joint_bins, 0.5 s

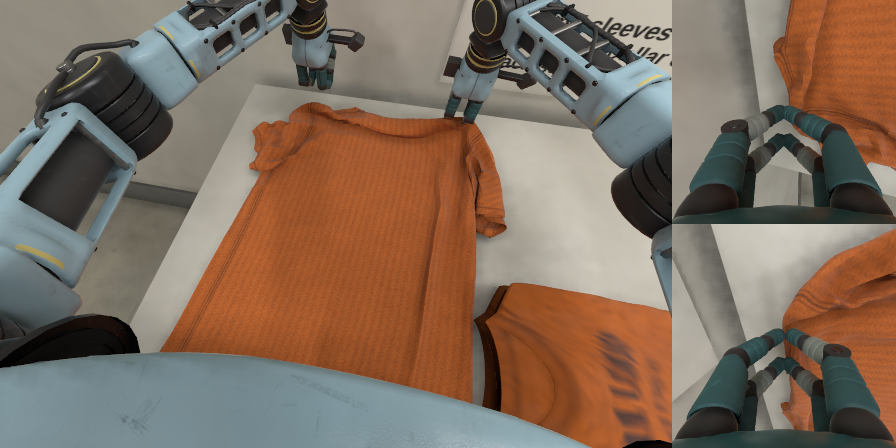R joints 84 13 -81 48 71 -81 -137, 664 -128 879, 24 -4 -97, -96 13 -24, 0, tips 19 -6 133, 19 9 132, -19 5 133, -19 -5 133. L joints 80 21 -70 57 64 -83 30, 673 161 905, 31 -1 -95, -95 5 -31, 0, tips 18 5 130, 19 -5 131, -19 -5 132, -19 5 131. Torso joints 626. Base. Head 12 60. Camera 120 13 1309, 48 10 -87, 20 -98 0

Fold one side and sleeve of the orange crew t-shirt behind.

119 130 130 127 133 124 125 1 128 128 128 128 128 128 128 128 128 128 128 128 128 128 128 128 128 128 128 0 128 128 128 128 128 128 128 128 128 128 128 128 128 128 128 128 128 128
